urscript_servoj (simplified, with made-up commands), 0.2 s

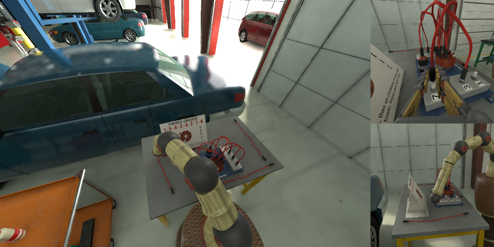R joints -19 51 44 59 -53 91 -21, 542 -57 108, -26 -93 -24, -96 27 1, 17. Torso joints 388. Base. Camera 59 169 1013, 66 -23 -72, -32 -95 0
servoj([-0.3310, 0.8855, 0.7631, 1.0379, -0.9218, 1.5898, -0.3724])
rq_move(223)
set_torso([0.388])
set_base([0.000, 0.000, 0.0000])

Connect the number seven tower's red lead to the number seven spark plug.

servoj([-0.3319, 0.9028, 0.7639, 1.0288, -0.9220, 1.5828, -0.3653])
rq_move(255)
set_base([0.000, 0.000, 0.0001])
